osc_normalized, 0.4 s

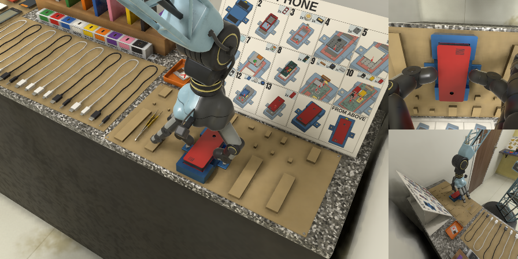R 760 76 36, -1 0 -100, -60 80 1, 49, tips 0 -37 159, 30 107 171, 0 35 161, -30 105 171. Base. Camera 537 -428 673, 26 64 -72, 93 -37 0

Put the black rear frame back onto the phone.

[-0.043, -0.034, 0.302, 0.000, 0.000, 0.000, 0.03, 0.000, -0.058, 0.083, 0.000, 0.041, -0.036, 0.000, 0.068, 0.087, 0.000, 0.067, -0.047, 0.000, 0.000, 0.000]
